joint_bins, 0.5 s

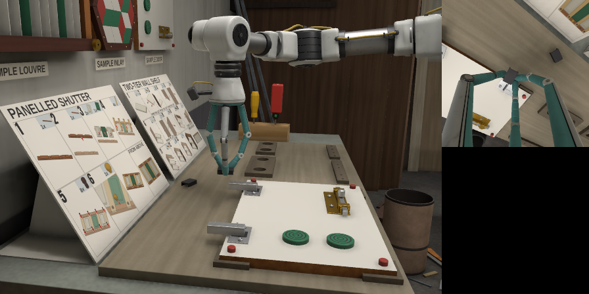R joints 82 45 -76 72 -99 95 -37, 626 -268 95, 0 0 -100, -44 -90 0, 16, tips 0 -30 200, 6 3 199, -5 3 200. Torso joints 374. Base. Camera 956 596 360, -33 -91 -23, -94 34 1

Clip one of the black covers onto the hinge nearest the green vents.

134 75 125 87 122 127 147 2 128 128 128 128 128 128 128 128 128 128 128 128 128
